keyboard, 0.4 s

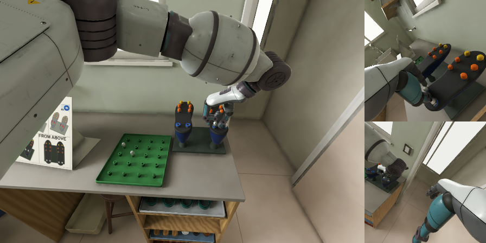R 449 45 202, 0 100 0, 5 0 100, 119, tips 21 -14 152, 30 130 154, 6 130 155. L 132 338 457, -2 100 1, 96 2 -28, 9, tips 21 -37 153, 23 -79 155, 9 -54 92. Base. Head 3 36. Camera 514, 0 59 81, 100 0 0

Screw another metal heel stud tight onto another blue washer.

L> e1 x9 thumb 0 -5 0 index 2 7 0
